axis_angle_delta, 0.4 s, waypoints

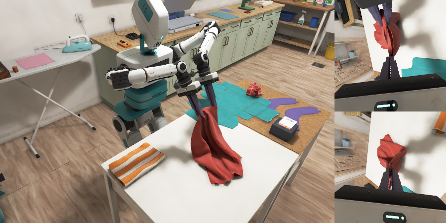R 521 -60 384, 54 9 -83, -83 -9 -55, 9. L 522 68 383, 55 -9 -83, -84 0 -55, 3. Base. Camera 1058 -896 1099, -55 60 -59, 72 69 3

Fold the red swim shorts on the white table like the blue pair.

right position: -4.4 0.4 -4.3; rotation: -0.02 1.00 -0.01 7.5; gripper: 0.5
left position: -4.2 0.4 -4.3; rotation: 0.02 1.00 0.06 7.1; gripper: 0.0
base: 0.0 0.0 0.0
